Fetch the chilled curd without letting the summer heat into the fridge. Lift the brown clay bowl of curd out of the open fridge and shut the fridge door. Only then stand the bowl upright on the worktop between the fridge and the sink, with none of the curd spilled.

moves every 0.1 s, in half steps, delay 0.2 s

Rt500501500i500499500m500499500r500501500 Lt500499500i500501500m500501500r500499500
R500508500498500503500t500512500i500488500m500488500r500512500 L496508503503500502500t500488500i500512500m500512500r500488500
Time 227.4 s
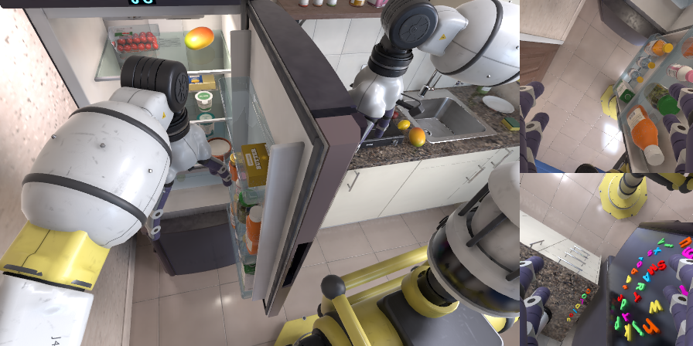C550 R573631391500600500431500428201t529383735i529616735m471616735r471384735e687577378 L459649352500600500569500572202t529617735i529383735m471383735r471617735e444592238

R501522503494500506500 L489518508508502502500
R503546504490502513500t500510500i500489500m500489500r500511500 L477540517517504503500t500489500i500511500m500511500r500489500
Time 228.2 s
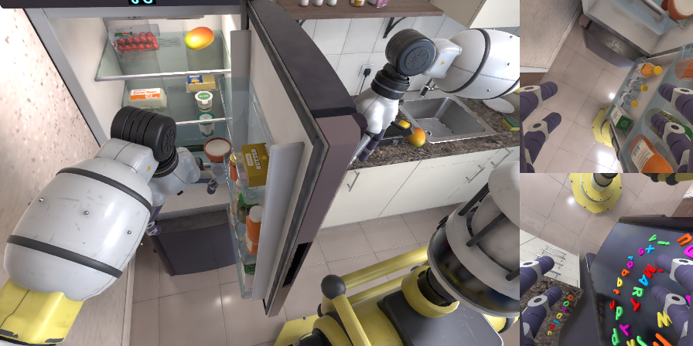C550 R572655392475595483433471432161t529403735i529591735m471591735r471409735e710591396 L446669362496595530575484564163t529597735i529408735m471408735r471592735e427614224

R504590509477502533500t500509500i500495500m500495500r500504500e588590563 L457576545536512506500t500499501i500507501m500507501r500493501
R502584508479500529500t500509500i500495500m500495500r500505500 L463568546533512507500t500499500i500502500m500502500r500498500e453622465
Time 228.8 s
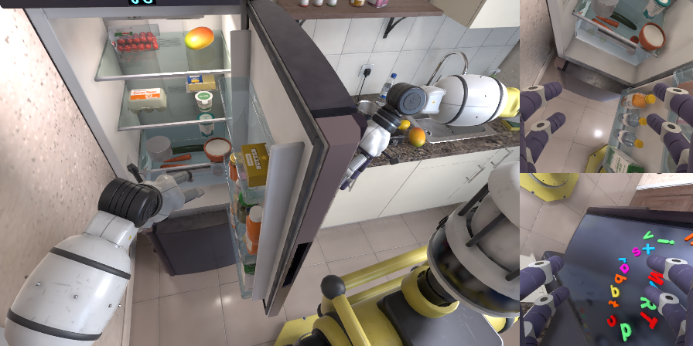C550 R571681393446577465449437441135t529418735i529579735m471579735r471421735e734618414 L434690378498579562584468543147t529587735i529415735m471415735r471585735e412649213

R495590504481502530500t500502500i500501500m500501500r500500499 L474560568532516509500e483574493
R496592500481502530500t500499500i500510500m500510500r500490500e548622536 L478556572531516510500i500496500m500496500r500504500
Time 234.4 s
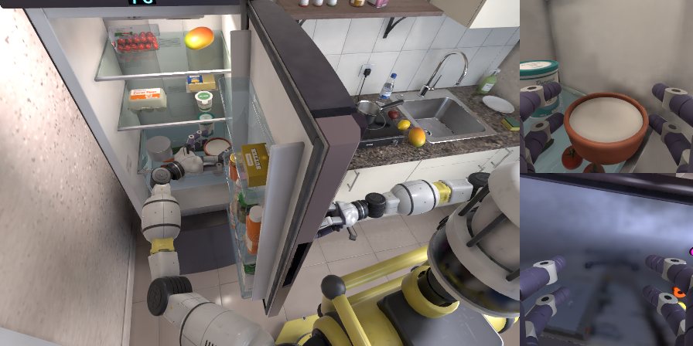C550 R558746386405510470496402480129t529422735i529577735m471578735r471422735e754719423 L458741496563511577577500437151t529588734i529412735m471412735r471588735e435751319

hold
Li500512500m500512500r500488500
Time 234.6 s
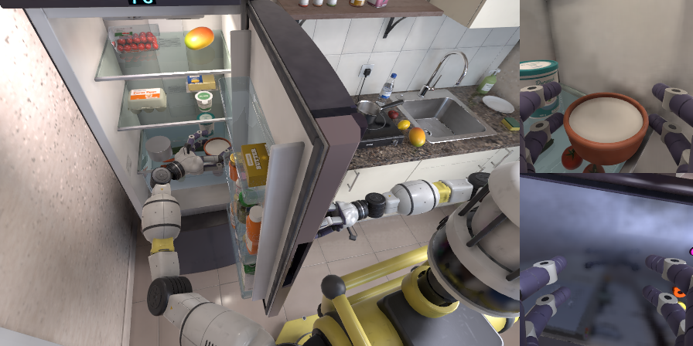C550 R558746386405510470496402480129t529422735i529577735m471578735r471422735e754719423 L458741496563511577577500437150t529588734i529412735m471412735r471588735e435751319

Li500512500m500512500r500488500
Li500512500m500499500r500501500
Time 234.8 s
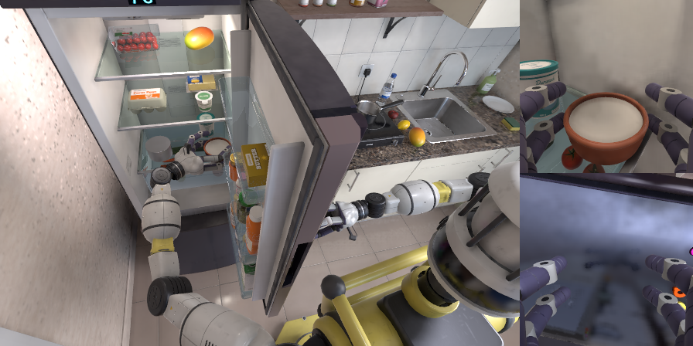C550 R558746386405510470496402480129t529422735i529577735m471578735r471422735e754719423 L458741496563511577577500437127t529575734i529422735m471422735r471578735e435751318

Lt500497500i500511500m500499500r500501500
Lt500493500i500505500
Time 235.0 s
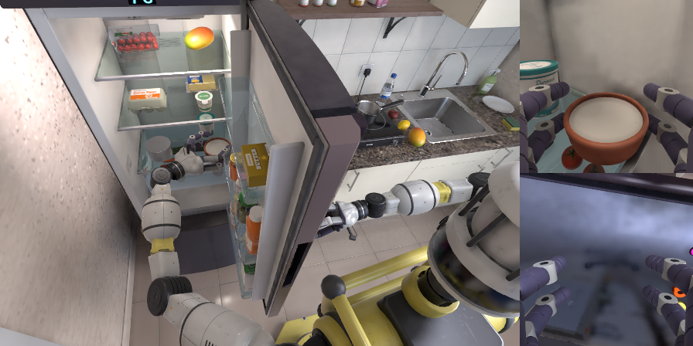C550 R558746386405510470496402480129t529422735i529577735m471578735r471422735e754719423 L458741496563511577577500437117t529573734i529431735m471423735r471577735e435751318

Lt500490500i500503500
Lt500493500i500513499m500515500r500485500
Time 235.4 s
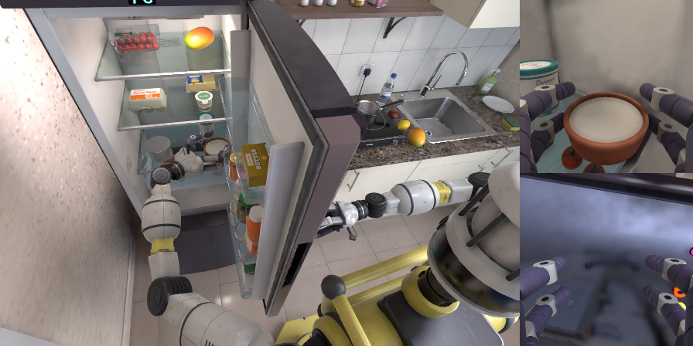C550 R558746386405510470496402480129t529422735i529577735m471578735r471422735e754719423 L458741496563511577577500437104t529565734i529436735m471422735r471578735e435751318

Lt500468493i500546485m500562487r500438487
Lt500514502i500471505m500514500r500486500
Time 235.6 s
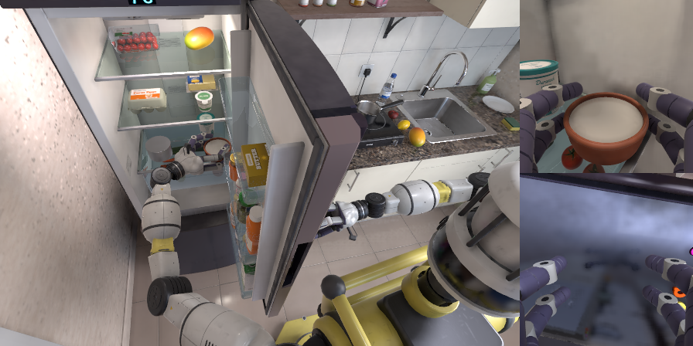C550 R558746386405510470496402480129t529422735i529577735m471578735r471422735e754719423 L458741496563511577577500437058t529549732i529466729m471424734r471575735e435751318

Lm500516500r500484500
L500498500m500519500r500482500
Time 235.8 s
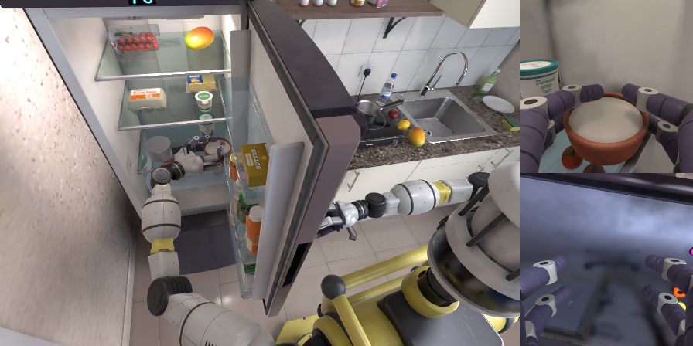C550 R558746386405510470496402480129t529422735i529577735m471578735r471422735e754719423 L458741496563511577577500437021t529534728i529487722m471425734r471575734e435751318

L500492500m500522499r500478499
L500486500m500524499r500476499
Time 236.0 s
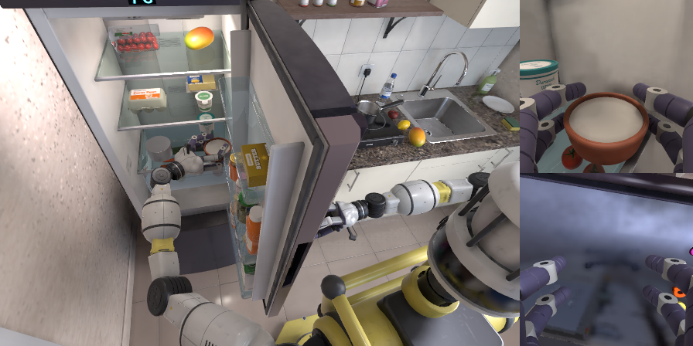C550 R558746386405510470496402480129t529422735i529577735m471578735r471422735e754719423 L458741496563511577577500437094t529562734i529442734m471424735r471576735e435751318

L500478500m500527498r500473498
L500472500m500529498r500471498
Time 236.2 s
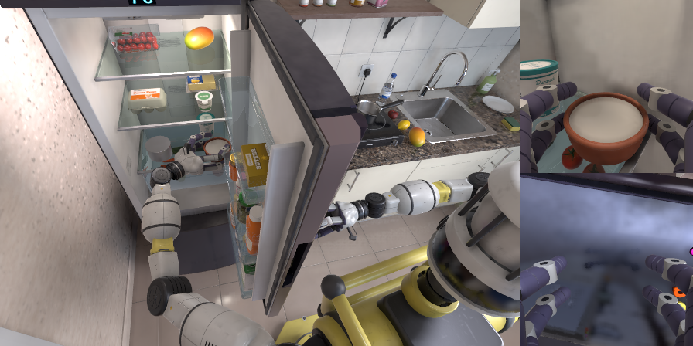C550 R558746386405510470496402480129t529422735i529577735m471578735r471422735e754719423 L458741496563511577577500437099t529563734i529438734m471424735r471576735e435751318

L500474500m500532497r500468497
L498480499m500534497r500466497
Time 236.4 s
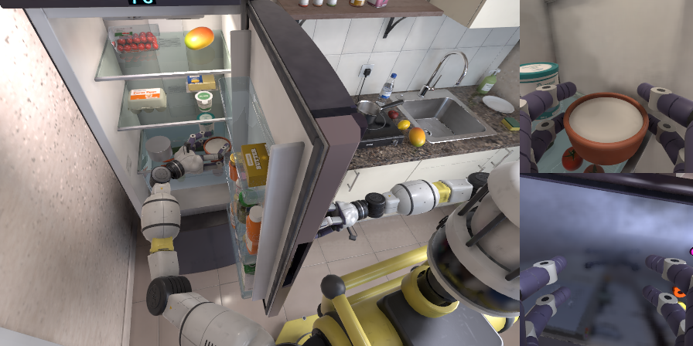C550 R558746386405510470496402480129t529422735i529577735m471578735r471422735e754719423 L458738496563511577577500437100t529563734i529438734m471424735r471576735e434750319

L498484499m500537496r500464496
L500488500m500539496r500461496
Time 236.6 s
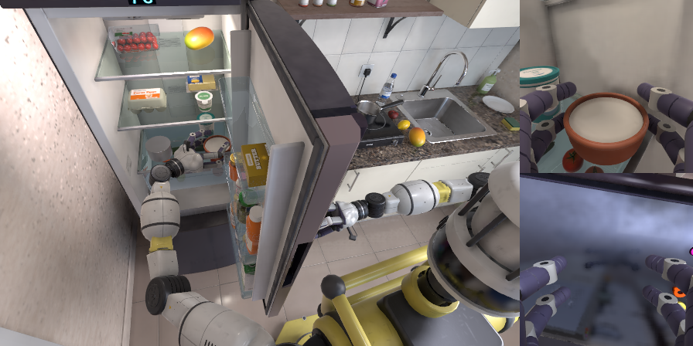C550 R558746386405510470496402480129t529422735i529577735m471578735r471422735e754719423 L457736496563511577577500437100t529563734i529438734m471424734r471576735e433749319

Lm500541495r500459495
Lm500544495r500457495
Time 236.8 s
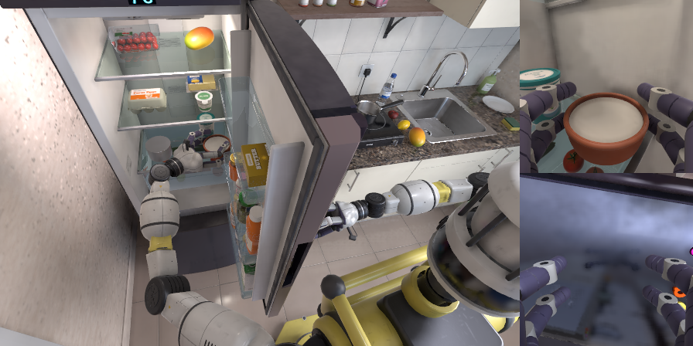C550 R558746386405510470496402480129t529422735i529577735m471578735r471422735e754719423 L457735496563511577577500437100t529563734i529438734m471424734r471576735e433749319

Lm500546494r500454494
Lm500548493r500452493
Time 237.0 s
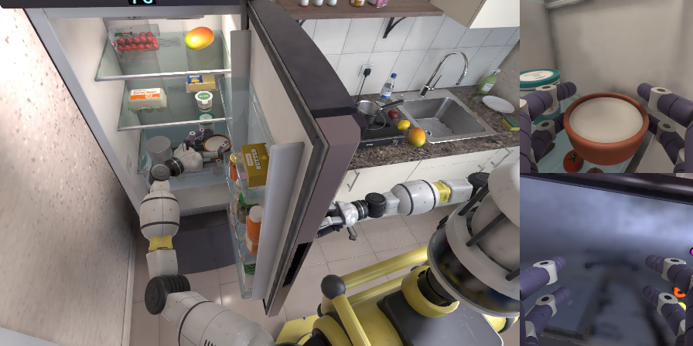C550 R558746386405510470496402480129t529422735i529577735m471578735r471422735e754719423 L457735496563511577577500437100t529563734i529438734m471425734r471575735e433749319

Lm500550492r500450492
Lm500553492r500448492
L501496498m500555491r500446491
Lm500557490r500443490
Lm500559489r500441489
Lm500561488r500439488
Lm500562488r500438488
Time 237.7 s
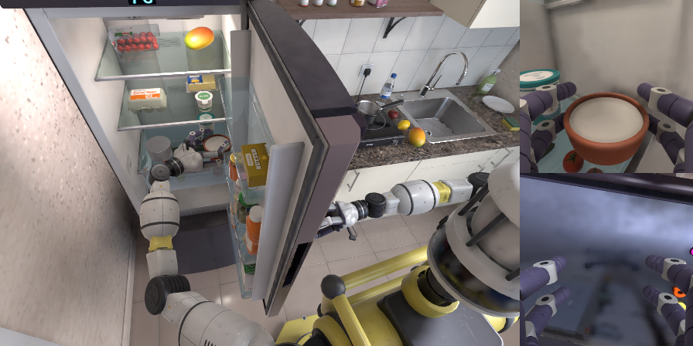C550 R558746386405510470496402480129t529422735i529577735m471578735r471422735e754719423 L458735496563511577577500437100t529563734i529438734m471425734r471575734e433749319

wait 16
L495496493
L487496482
L476496466
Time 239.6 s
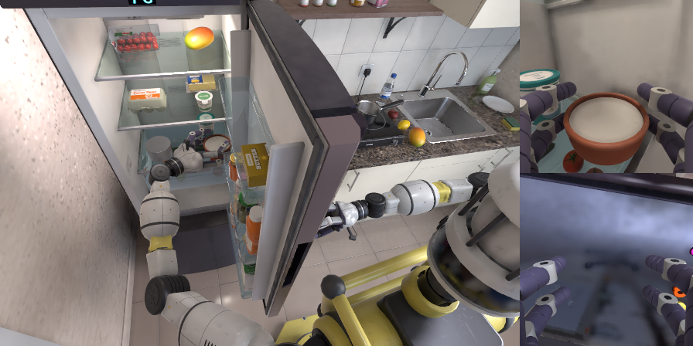C550 R558746386405510470496402480129t529422735i529577735m471578735r471422735e754719423 L458735496563511577577500437100t529563734i529438734m471425734r471575734e433749319

L468498450
L458500431
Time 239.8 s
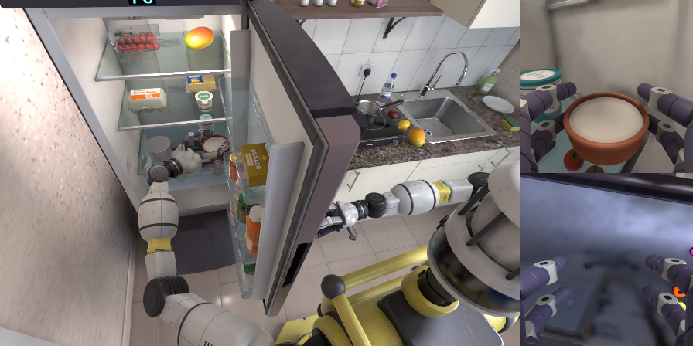C550 R558746386405510470496402480129t529422735i529577735m471578735r471422735e754719423 L456735493563511577578500437100t529563734i529438734m471425734r471575734e432749317

L451496415503500499500
L450494405
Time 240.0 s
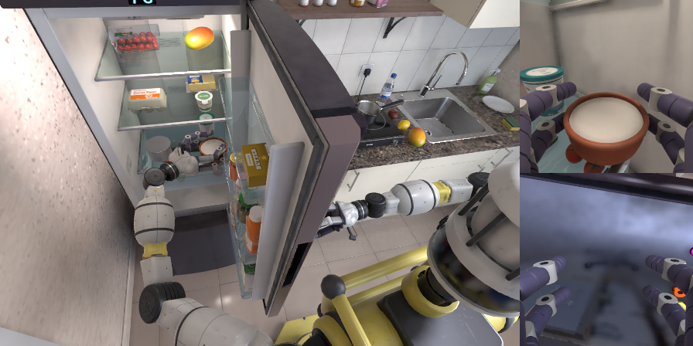C550 R558746386405510470496402480129t529422735i529577735m471578735r471422735e754719423 L452735488562511577578500437100t529563734i529438734m471425734r471575734e430750313

L454494401
L462494401
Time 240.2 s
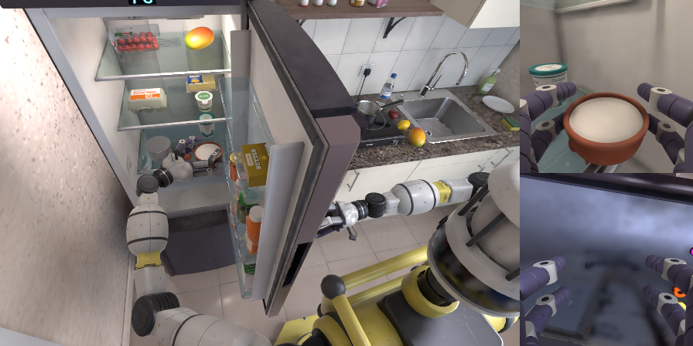C550 R558746386405510470496402480129t529422735i529577735m471578735r471422735e754718423 L445735476561511578579501438100t529563734i529438734m471425734r471575734e424752299

L465494398
L472494395
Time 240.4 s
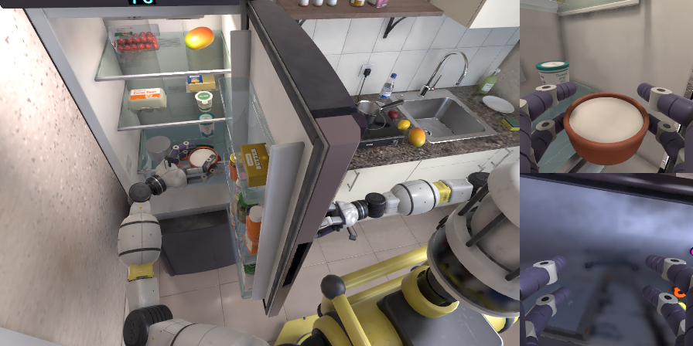C550 R558746386405510470496402480129t529422735i529577735m471578735r471422735e754718423 L442734468561511578579501438100t529563734i529438734m471425734r471575734e423752294

L476494395
L481494391e479488399
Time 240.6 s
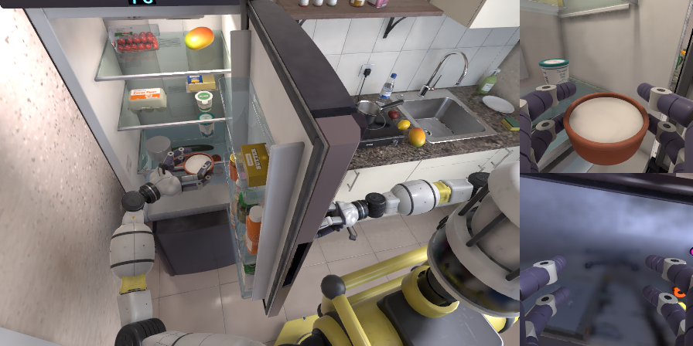C550 R558746386405510470496402480129t529422735i529577735m471578735r471422735e754718423 L438734457561511578579501438100t529563734i529438734m471425734r471575734e420752284

L483492390
L489494393
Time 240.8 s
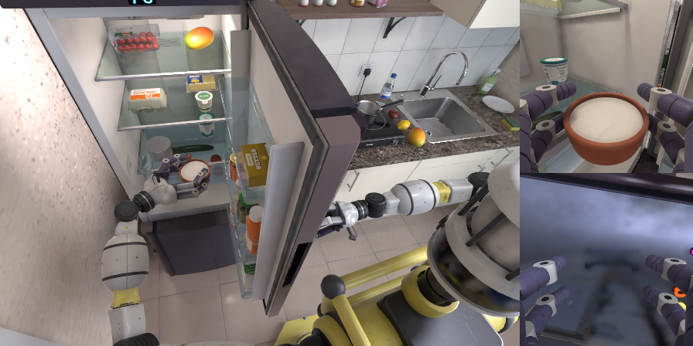C550 R558746386405510470496402480129t529422735i529577735m471578735r471422735e754718423 L436734446561511579579501439100t529563734i529438734m471425734r471575734e417752273

L493494398
L495496403e488464406
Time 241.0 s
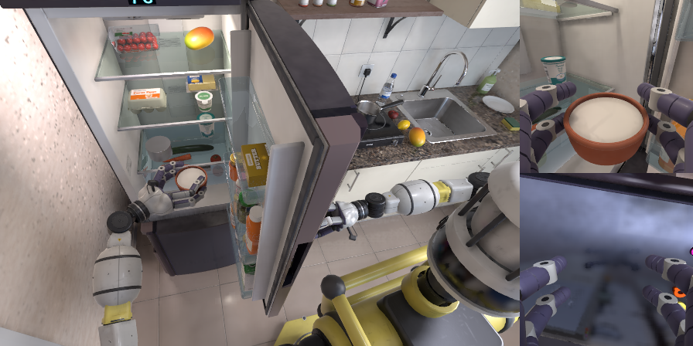C550 R558746386405510470496402480129t529422735i529577735m471578735r471422735e754718423 L434733435561511579579501439100t529563734i529438734m471425735r471575734e415750260

L496494408e490460412
L497494416e501478425
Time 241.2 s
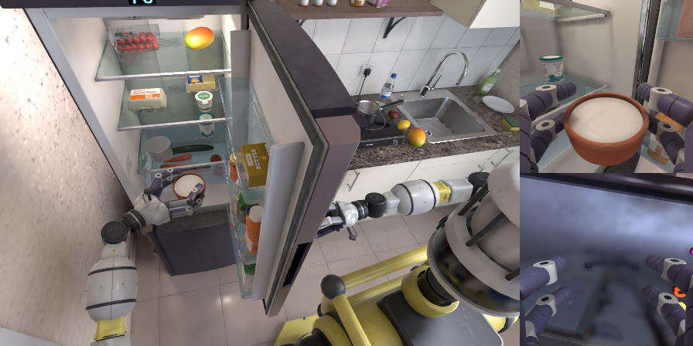C550 R558746386405510470496402480129t529422735i529577735m471578735r471422735e754718423 L434733424561510579579501439100t529563734i529438734m471425734r471575734e414748250

L502498419e520516440
L502496419e534546451
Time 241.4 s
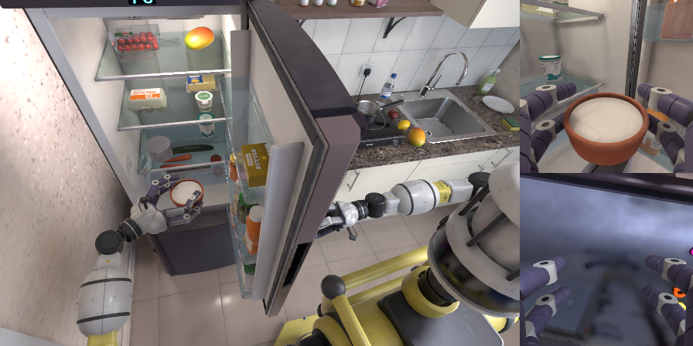C550 R558746386405510470496402480129t529422735i529577735m471578735r471422735e754718423 L433732415561510578579501438100t529563734i529438734m471425735r471575734e413744239

L501496411e550572455
L502496402e563582457
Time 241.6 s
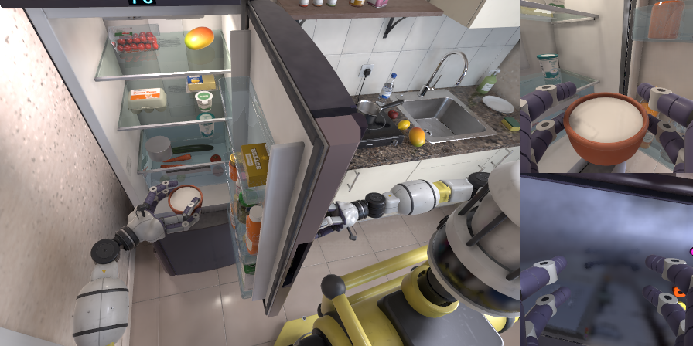C550 R558746386405510471496402480129t529422735i529577735m471578735r471422735e754718423 L434732407561511578579501438100t529563734i529438734m471425734r471575734e414744231

L504500395e560564446
L505498393
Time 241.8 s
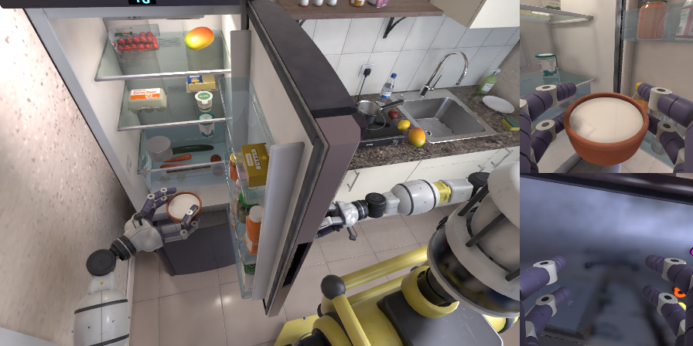C550 R558746386405510470496402480129t529422735i529577735m471578735r471422735e754718423 L434732397561511578579501438100t529563734i529438734m471425734r471575734e419751225

L506500391
R497500498 L507498389
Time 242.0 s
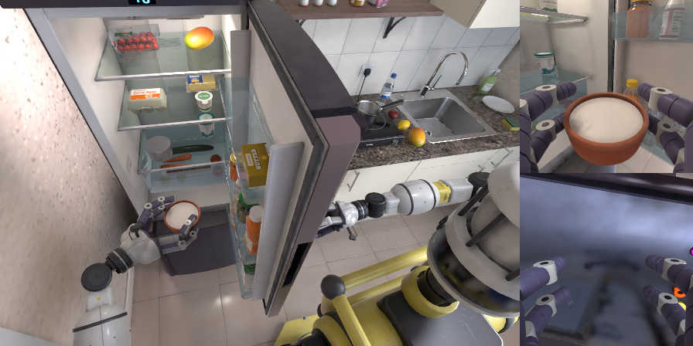C550 R558746386405510470496402480129t529422735i529577735m471578735r471422735e754718424 L434732386561511579579501439100t529563734i529438734m471425734r471575734e426758219

R492500498 L507500389e552520435
R488498498 L506500391e552516440
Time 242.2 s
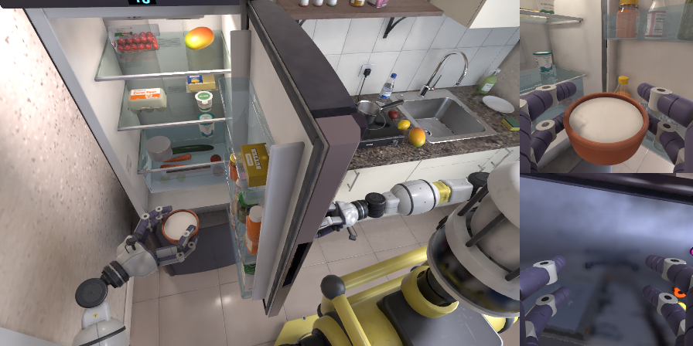C550 R558746386405510470496402480129t529422735i529577735m471578735r471422735e753718424 L435732371561511579579501439100t529563734i529438734m471425734r471575734e435762206

R486498497 L505502393e554516445
R484498496 L506502391e557516447
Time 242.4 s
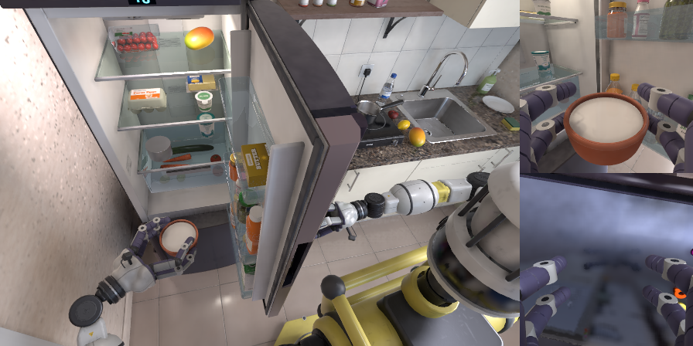C550 R556746386405510470496402480129t529422735i529577735m471578735r471422735e752719424 L435732360561511579579501439100t529563734i529438734m471425734r471575734e441764199

R482500495 L506502391e556514449
R481500496501502498500 L505502393e554512452
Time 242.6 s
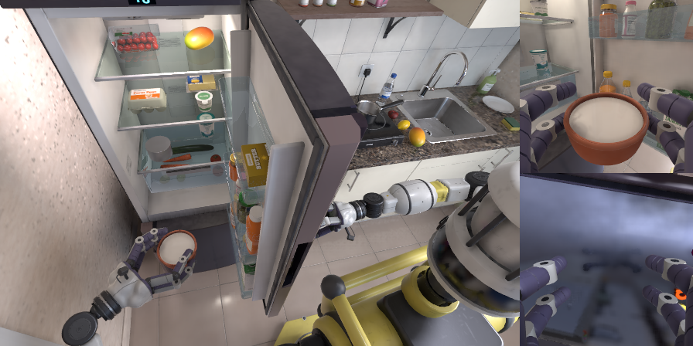C550 R555746385405510470496402480129t529422735i529577735m471578735r471422735e751719425 L436732351561511579579501439100t529563734i529438734m471425734r471575734e444765196

R481500496 L502504394e554510457
R484496496 L500506393e553506459
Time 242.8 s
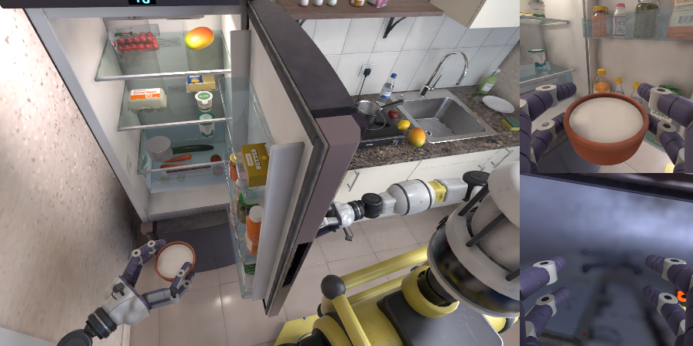C550 R553746385405510470496402480129t529422735i529577735m471578735r471422735e749719426 L436732340561511579579501439100t529563734i529438734m471425734r471575734e451767189

R483498497 L501508391e552502460
R482498495 L500508393e549500461
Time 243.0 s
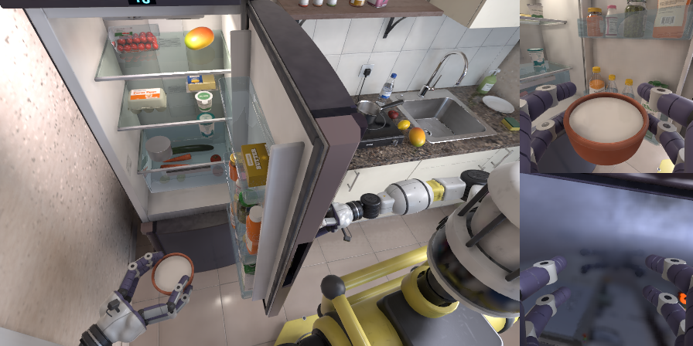C550 R551746385405511471495402480129t529422735i529577735m471578735r471422735e747719427 L436733329561511579579501439100t529563734i529438734m471425734r471575734e458768184

R482498495 L496506404e541498468
R486498497 L495506422e529496477
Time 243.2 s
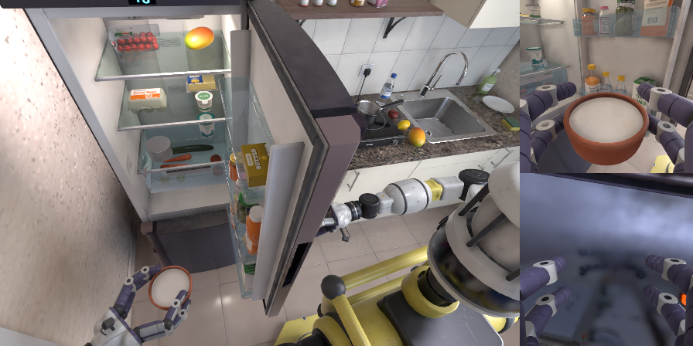C550 R549746384405511471495402480129t529422735i529577735m471578735r471422735e745719428 L436734317561511578579501438100t529563734i529438734m471425734r471575734e464769179

R489500499 L497504443
R492500498 L498502462
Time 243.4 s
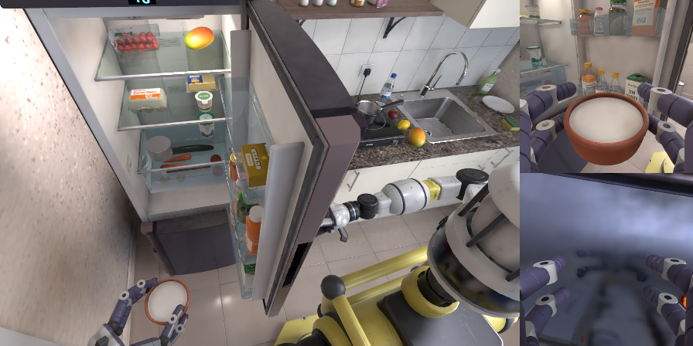C550 R547746384405511471495402480129t529422735i529577735m471578735r471422735e742719429 L436735306561510578579501438100t529563734i529438734m471425734r471575734e472769174

R496500500 L499502481
L499500493
